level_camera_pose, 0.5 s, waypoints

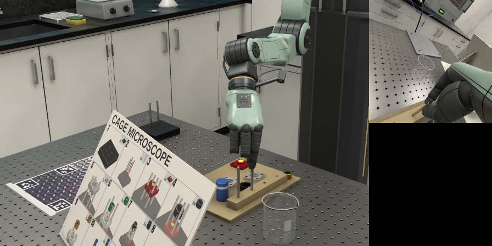R 138 551 1190, 0 100 -5, -8 -5 -100, 0, tips 19 46 148, 22 65 150, 8 52 86, -13 49 76. Camera 660, -1 36 93, 100 3 0
R534638547500600495492495400000t500500500i500500500m500500500r500500500

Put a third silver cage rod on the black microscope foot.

R530630556t501508498i501492497m500500493r500501494
